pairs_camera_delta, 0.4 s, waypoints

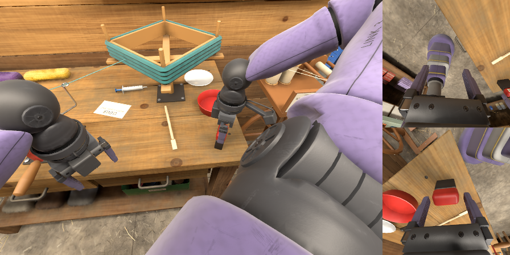R 96 6 456, 0 64 77, -32 73 -61, 68. L -199 89 323, 0 63 77, 63 -60 49, 68. Head -51 51. Camera 434, 0 -63 -78

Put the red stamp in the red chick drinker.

R: position x=+0 y=+19 z=+23 rotation rx=+0.1 ry=+0.0 rz=+0.0 | L: position x=+0 y=+0 z=+0 rotation rx=+0.1 ry=+0.0 rz=+0.0
